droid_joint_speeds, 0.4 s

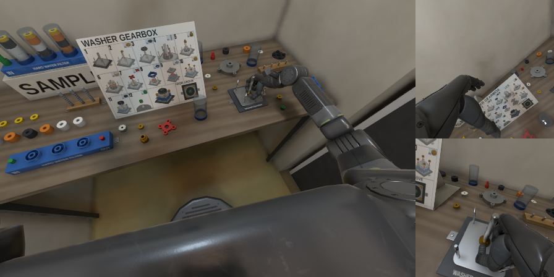R joints 34 44 -26 77 68 -55 11, 569 -318 22, -1 42 -91, 100 2 0, 11, tips 19 27 107, 18 63 108, 6 44 65, -10 42 58, -22 41 52. L joints 116 -1 -52 45 53 -106 36, 568 24 530, 0 0 -100, -100 0 0, 96, tips 15 12 123, 21 -106 124, 4 -106 125, -13 -107 122, -28 -104 102. Torso joints 311. Base. Head -12 59. Camera 71 -16 565, 48 -11 -87, -21 -98 0

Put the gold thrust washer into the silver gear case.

[0.00, 0.00, 0.00, -0.01, 0.00, -0.01, 0.00, 0.91, -0.001, -0.003, 0.000, -0.002, 0.006, 0.001, 0.000, 0.000, 0.000, 0.000, 0.000, 0.000, 0.000, 0.000, 0.000, 0.00, 0.00, 0.00, 0.00, 0.00, 0.00, 0.00, 0.00, 0.000, 0.000, 0.000, 0.000, 0.000, 0.000, 0.000, 0.000, 0.000, 0.000, 0.000, 0.000, 0.000, 0.000, 0.000, 0.000, 0.000, 0.000, 0.000, 0.00, 0.00]
